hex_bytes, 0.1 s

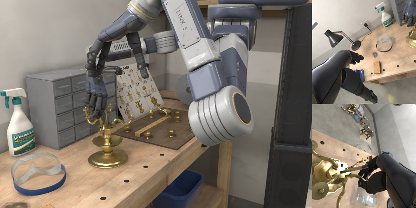R -221 345 1061, -23 96 -15, 46 -3 -89, 5, tips 15 36 124, 24 56 126, 6 56 126, -10 43 56, -22 42 51. L -82 123 694, 0 100 0, 96 0 -28, 96, tips 15 12 123, 21 -106 124, 4 -106 125, -13 -107 122, -28 -104 102. Base. Camera 536, 0 28 96, 100 0 0

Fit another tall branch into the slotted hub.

8077FF812800800800FFF800800800800800800800800800800800800800800800800800800800800800000800800800800800800800800800800800800800800800800800800
